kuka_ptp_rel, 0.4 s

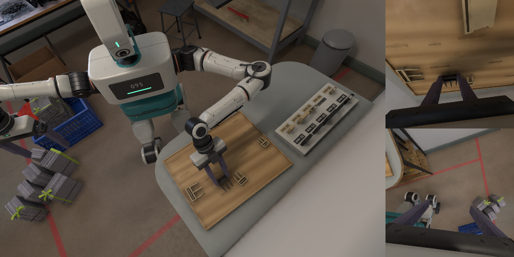R joints 154 66 -116 106 -56 115 -138, 330 -350 232, 0 0 -100, 0 -100 0, 128. L joints 101 46 -98 113 -113 87 -89, 534 231 34, 46 19 -87, -40 92 0, 45. Torso joints 175. Base. Camera 746 157 833, -50 2 -87, 23 97 -11

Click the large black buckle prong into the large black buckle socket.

L: PTP_REL {A1 0.95, A2 0.02, A3 0.73, A4 -0.02, A5 1.16, A6 0.93, A7 -0.51}
L: GRIP(35.0)
